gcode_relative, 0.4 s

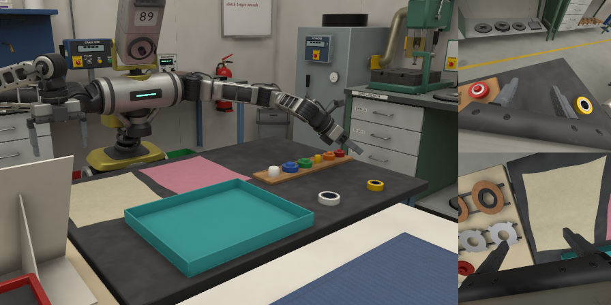R 309 -348 166, 0 0 -100, 0 100 0, 110. L 613 493 84, 42 68 -60, 85 -53 -1, 66. Base. Camera 1395 -621 473, -76 58 -30, 61 80 0

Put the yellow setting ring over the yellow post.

T2 G91 G1 X71.8 Y-39.4 Z-6.1 A-0.2 B0.0 C-14.8 S65.5
